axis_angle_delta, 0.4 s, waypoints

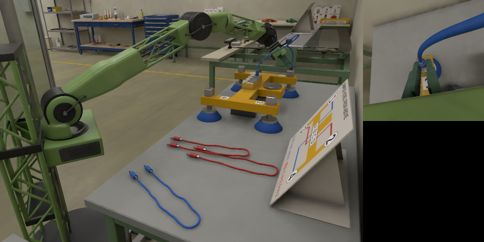R 1247 23 155, 42 -52 -75, -76 -64 2, 14. Base. Camera 107 -1152 533, 34 85 -40, 92 -39 -4

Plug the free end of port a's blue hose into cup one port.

position: 0.0 0.0 -1.2; rotation: 0.30 0.95 -0.12 0.8; gripper: 0.0
base: 0.0 0.0 0.0
